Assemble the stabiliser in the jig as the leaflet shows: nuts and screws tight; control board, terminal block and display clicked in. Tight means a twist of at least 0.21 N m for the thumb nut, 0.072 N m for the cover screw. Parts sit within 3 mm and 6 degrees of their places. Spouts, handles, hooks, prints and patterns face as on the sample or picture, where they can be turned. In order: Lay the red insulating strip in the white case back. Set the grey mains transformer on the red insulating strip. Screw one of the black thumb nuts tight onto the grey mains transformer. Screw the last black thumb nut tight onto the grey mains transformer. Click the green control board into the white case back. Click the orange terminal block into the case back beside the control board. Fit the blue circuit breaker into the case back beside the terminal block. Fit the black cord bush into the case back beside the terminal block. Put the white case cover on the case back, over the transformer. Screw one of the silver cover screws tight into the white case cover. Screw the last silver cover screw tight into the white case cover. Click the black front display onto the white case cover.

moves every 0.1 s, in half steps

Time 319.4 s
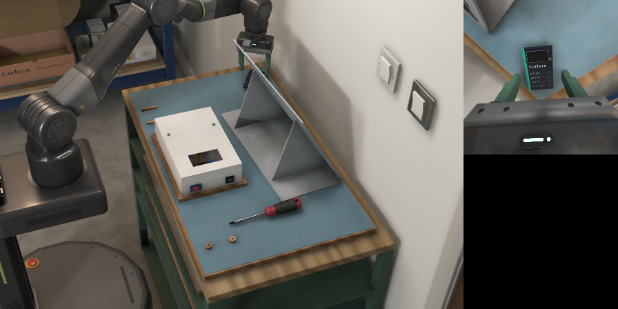C541 R520826724499600499403500525074e447736676

R506514502
R501508498
R500502500
R498500499
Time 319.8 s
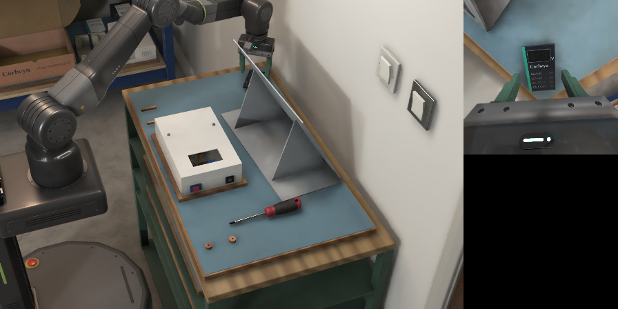C541 R521829725500600500403500525074e448738677

hold
hold
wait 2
R499514497
R499532497
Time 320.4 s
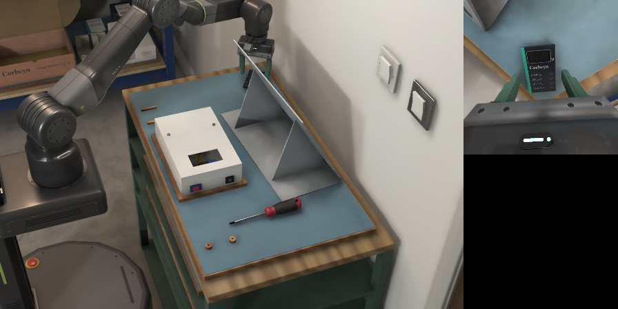C541 R521831725500600500403500525074e448739677

R499532497
R499520497
R499508497
hold
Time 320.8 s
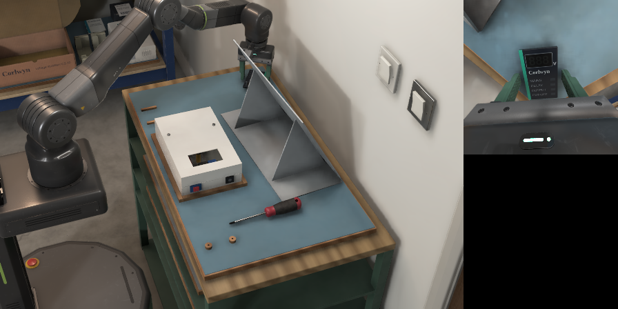C541 R521836725500600500403500525074e449741678

hold
R498498499500500500460
R498498499500500500460
R498498496502500501460
R498498496
R499498497500500500460
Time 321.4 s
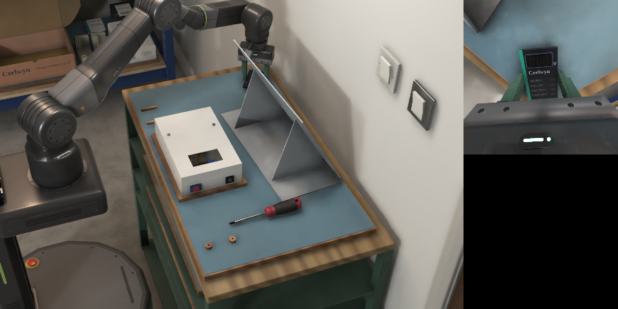C541 R521836725499600500403499525059e449741678

R498498499500500500490
R498498499500500500490
R499498497500500500490
hold
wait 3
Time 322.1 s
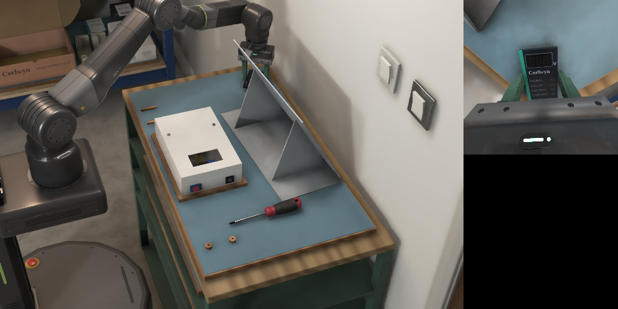C541 R521836725500600500403500525058e449741678

R495476497
R489456492500498500500
R461450475499492497500
R433454456498488496500
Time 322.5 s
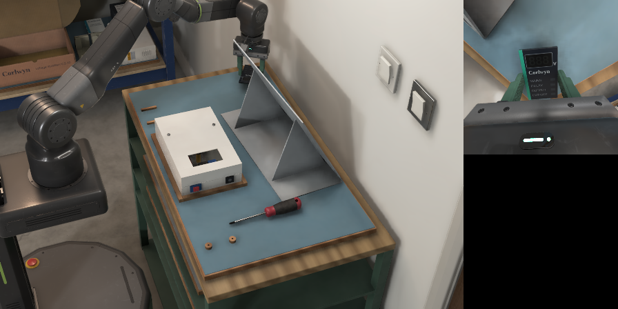C541 R515828721501600500402501521058e445733675

R420456444498484496500
R417462440497482498500
R418466436497478498500
R421468431497474498500
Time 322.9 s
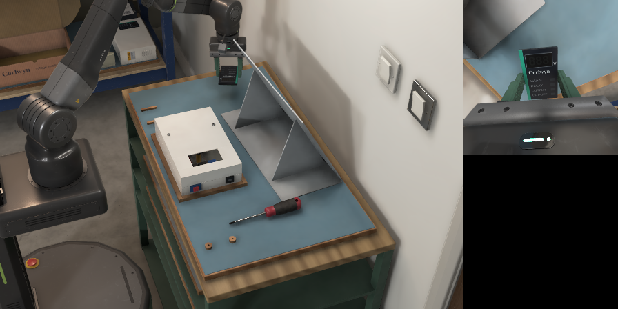C541 R497820708504600498400504506058e432712666

R426470424496470499500
R432472419496466499500
R441474413497462501500
R447476407498458503500
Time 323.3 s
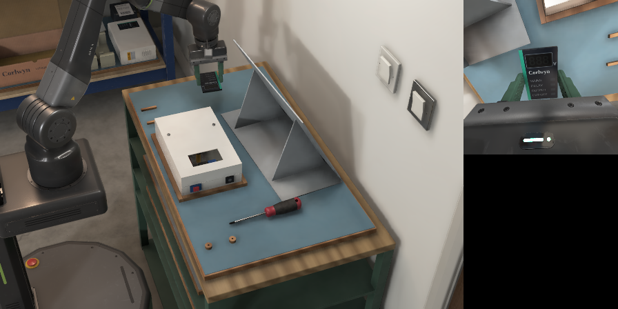C541 R484814692505600497402505482058e421698654

R458478403498452503500
R469482398498448503500
R478486395499444504500
R485488392499440504500
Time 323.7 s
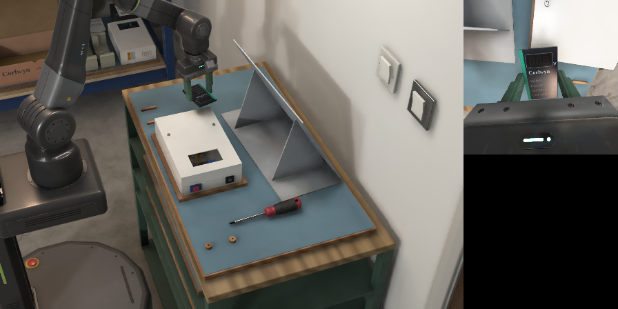C541 R476810667503600499420502440058e414689640

R492490392498438503500
R497494393498436503500
R504496393499436504500
R509496392499434504500
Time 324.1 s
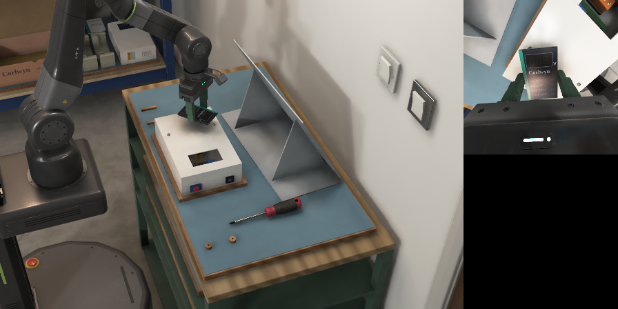C541 R476809646502600500452500412058e412685629

R512498391499432502500
R514500393499432502500
R517500395499430502500
R519500399499432502500
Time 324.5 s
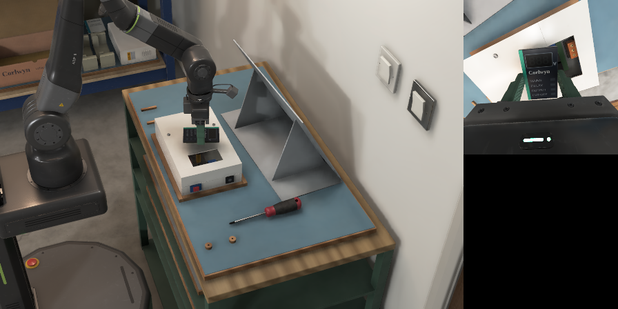C541 R480809619500600500509501400058e414685620

R517510417500444500500
R512518440500460500500
R506520470498478499500
R503516492
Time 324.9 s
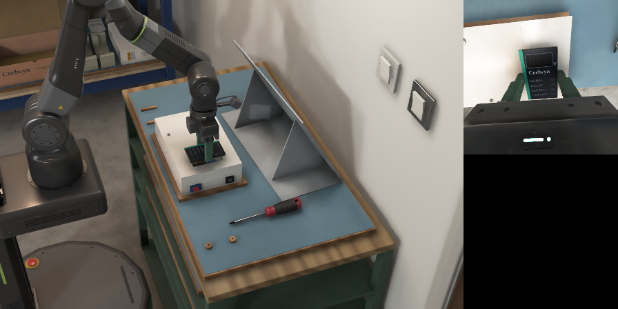C541 R482813608500600500534500406058e419687615

R500510500
hold
R497502501
hold
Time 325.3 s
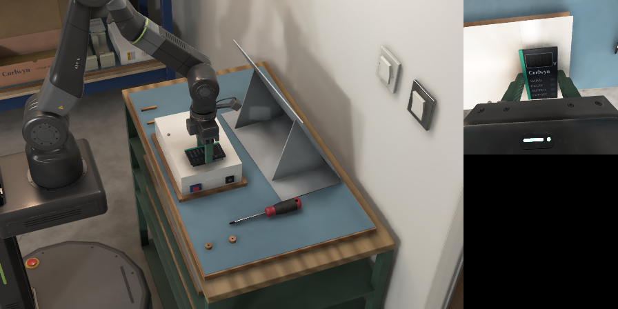C541 R482815608500600500534500406058e420687615

hold
R500498500
hold
R499504502
R499510502
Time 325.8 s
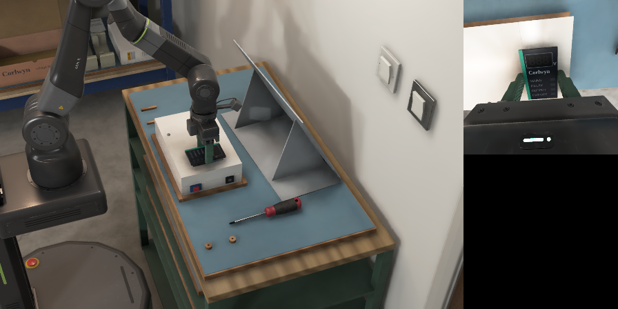C541 R482815608500600500534500406058e421687616

R498512499
R498510499
R497506501
hold
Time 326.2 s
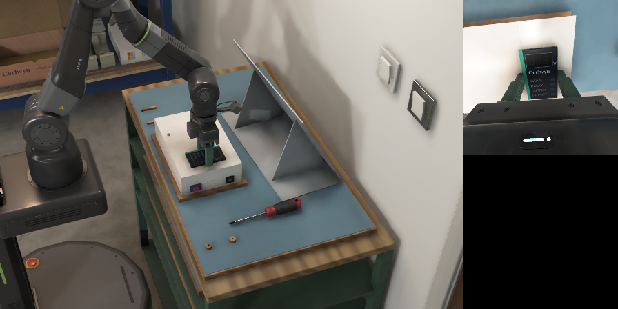C541 R482817608500600500534500406058e423688616

hold
R498508499
R498516499
R498522499
R498528499
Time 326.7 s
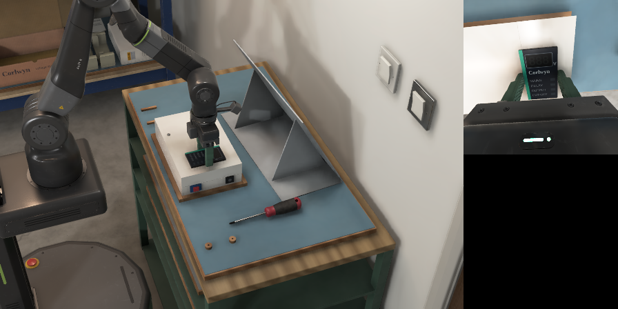C541 R482818608500600500534500406058e423688616

hold
hold
R498518499
R498508499
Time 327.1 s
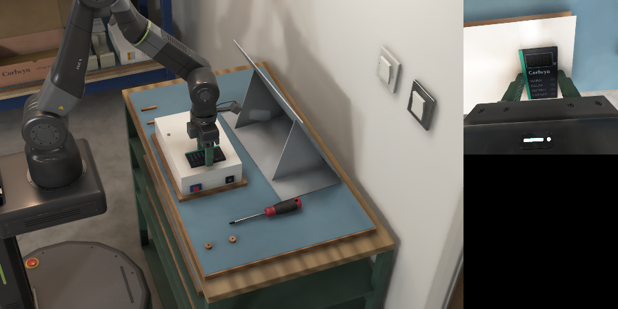C541 R482818608500600500534500406058e423688616

R498500499
R498494499
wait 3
R498498499499500502510
hold
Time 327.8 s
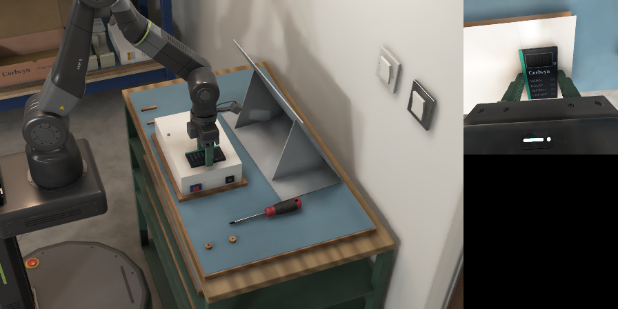C541 R482818608500600500534500406058e423688616

hold
hold
hold
hold
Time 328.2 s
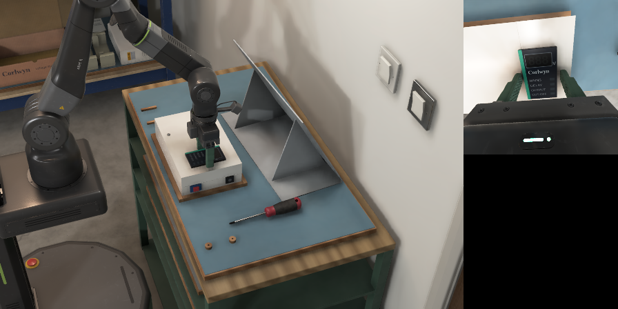C541 R482817608500600500534500406068e423688616

R499496502
R497482501
R497464501501500498540
R498442499501500498540
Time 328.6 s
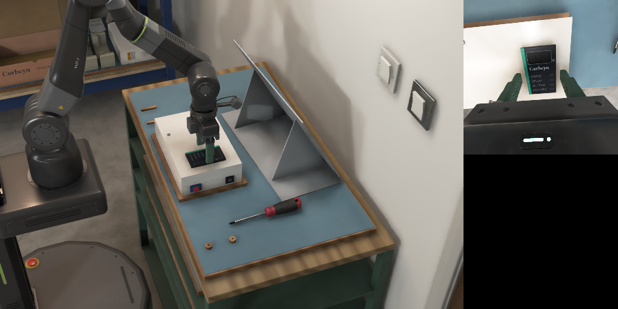C541 R482812608500600500534500406071e419687616

R496424499500500500540
R482418495500500500529
R465422488
R449438482
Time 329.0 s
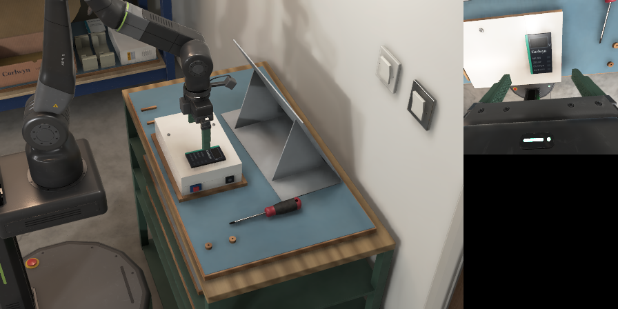C541 R477795606501600500534500406110e405682613

R442456479
R453472484
R471482492
R486492495
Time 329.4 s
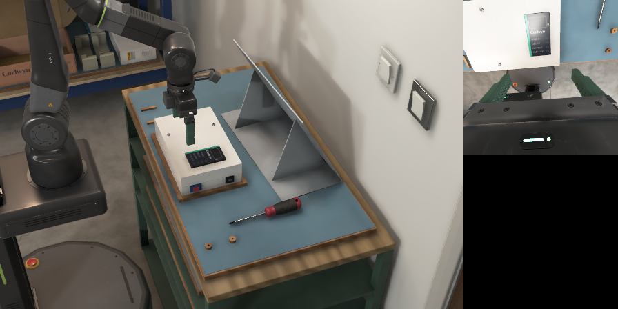C541 R468789603500600500534500406110e392679611

R494496498
hold
hold
R500500500
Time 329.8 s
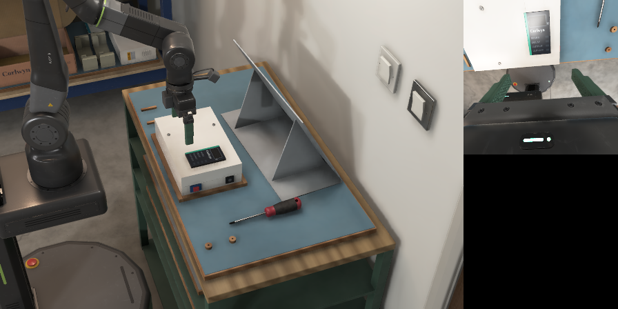C541 R468789603500600500534500406110e391679611

hold
hold
hold
hold
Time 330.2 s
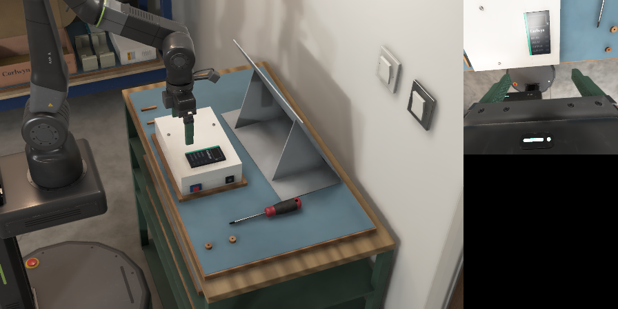C541 R468789603500600500534500406110e391679611

R499500502
hold
R500500500
R500500500
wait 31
done
